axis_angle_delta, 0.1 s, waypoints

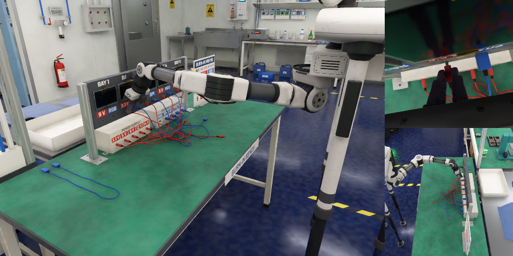R 959 153 169, 51 -3 -86, -5 -100 0, 11. Base. Camera 165 1074 587, 42 -82 -39, -89 -46 -1

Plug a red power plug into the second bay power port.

position: 0.6 -0.1 0.0; rotation: -0.51 -0.54 -0.67 1.0; gripper: 0.0
base: 0.0 0.0 0.0
